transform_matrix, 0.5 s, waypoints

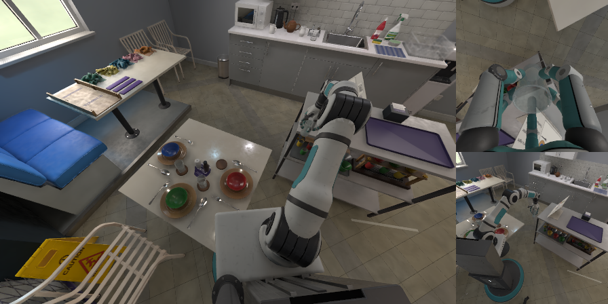R 640 -368 288, 0 0 -100, 92 -40 0, 48, tips 0 -32 147, 31 -11 147, 19 26 146, -19 25 146, -30 -10 146. Base. Head -5 54. Camera 18 178 947, 58 -5 -81, -9 -100 0
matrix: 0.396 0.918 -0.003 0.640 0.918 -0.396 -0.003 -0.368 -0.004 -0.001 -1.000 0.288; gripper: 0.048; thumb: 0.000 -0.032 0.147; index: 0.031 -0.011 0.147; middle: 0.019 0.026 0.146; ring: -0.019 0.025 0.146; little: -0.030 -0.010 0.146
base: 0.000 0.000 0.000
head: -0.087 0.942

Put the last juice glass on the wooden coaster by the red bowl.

matrix: 0.407 0.914 0.001 0.639 0.914 -0.407 0.001 -0.367 0.001 0.001 -1.000 0.289; gripper: 0.034; thumb: 0.000 -0.021 0.142; index: 0.016 -0.006 0.140; middle: 0.011 0.013 0.140; ring: -0.010 0.014 0.140; little: -0.016 -0.007 0.140
base: -0.057 0.037 0.309
head: -0.099 0.940
